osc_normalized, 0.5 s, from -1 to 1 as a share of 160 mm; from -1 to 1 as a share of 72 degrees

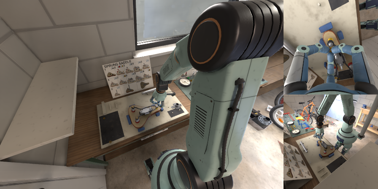R 365 -73 117, -1 0 -100, -60 80 0, 8, tips 0 -12 132, 10 5 132, -10 6 133. Base. Head -22 51. Camera 43 182 709, 59 -23 -77, -37 -93 0

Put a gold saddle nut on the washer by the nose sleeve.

[-0.004, 0.000, -0.039, -0.001, 0.001, 0.015, 1.00, 0.000, 0.000, 0.000, 0.000, 0.000, 0.000, 0.000, 0.000, 0.000, 0.000, 0.000, 0.000, 0.000, 0.000]
